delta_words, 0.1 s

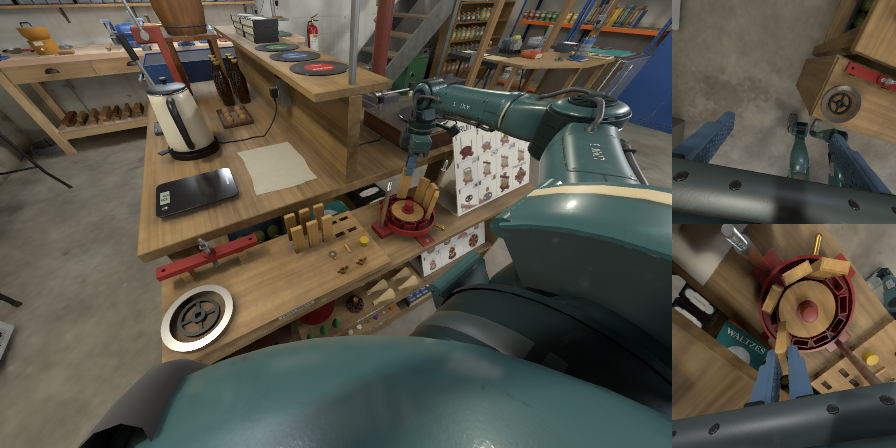R 224 383 597, -1 100 0, -6 0 -100, 11. L -533 149 98, 0 100 0, 82 0 58, 110. Base. Head -35 46. Camera 558, 0 72 69, 100 0 0

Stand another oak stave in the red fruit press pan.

R right 20 down 2 away 11 tipaway 1 cw 3 close 11 L right 0 B500500500
